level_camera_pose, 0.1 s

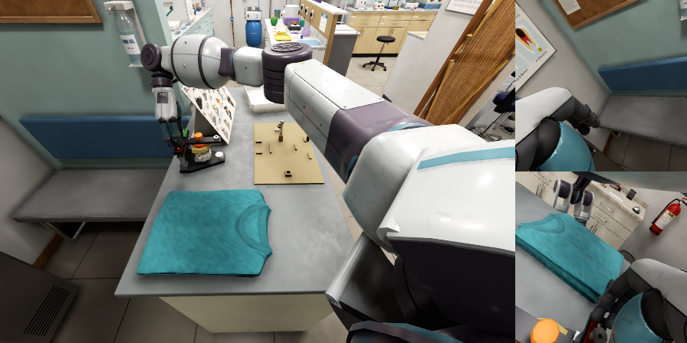R -291 425 594, 0 100 0, 8 0 -100, 33, tips 21 31 153, 34 85 155, 9 85 154. L -564 106 208, 0 100 0, 73 1 -68, 119, tips 22 14 152, 30 -130 154, 6 -130 154. Base. Head -47 45. Camera 572, 0 71 70, 100 0 0
R427606399500600500508500400033t500500500i500500500m500500500 L359526302500600500573501432119t500500500i500500500m500500500 B500500500 E500500

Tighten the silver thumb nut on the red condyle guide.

R427607399500600500508500400034
